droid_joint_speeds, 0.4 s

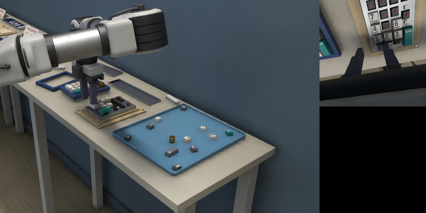R joints 15 99 -101 115 -87 77 86, 573 291 51, 1 -1 -100, 23 -97 1, 40. Torso joints 627. Base. Camera 225 -798 593, 43 78 -45, 88 -47 3

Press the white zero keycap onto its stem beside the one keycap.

[0.08, 0.10, 0.13, 0.05, 0.13, 0.08, -0.10, 0.81, 0.000, 0.000, 0.000, 0.000]
